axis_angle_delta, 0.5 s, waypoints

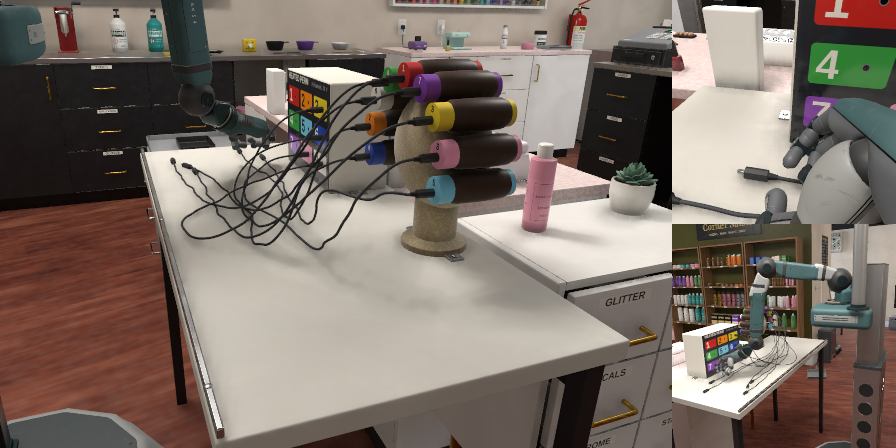R 562 312 39, 14 62 -77, 98 -18 4, 13, tips 17 27 106, 17 67 108, 6 43 74. Camera 254 -1036 370, 34 87 -36, 93 -36 2

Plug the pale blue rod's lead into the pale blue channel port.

position: 0.0 0.0 -1.1; gripper: 1.3; thumb: 0.0 0.0 0.0; index: 0.0 0.0 0.0; middle: 0.0 0.0 0.0
